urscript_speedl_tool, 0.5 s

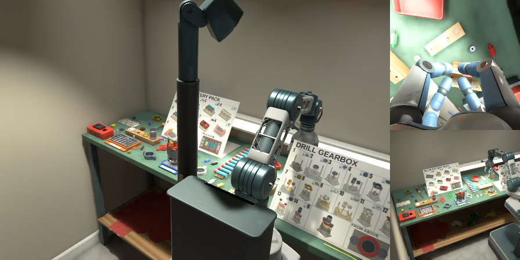R 477 695 1207, 0 100 0, 89 0 -45, 22, tips 0 -20 158, 21 0 157, 0 21 158, -21 0 158. Base. Camera 791, 1 41 91, 100 -1 0

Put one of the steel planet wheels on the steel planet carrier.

speedl(in_tool([0.019, 0.002, 0.003, 0.00, 0.00, 0.02]), a=5)
rq_move(220)
set_thumb([0.000, 0.000, 0.000])
set_index([0.000, 0.000, 0.000])
set_middle([0.000, 0.000, 0.000])
set_ring([0.000, 0.000, 0.000])
set_base([0.000, 0.000, 0.000])
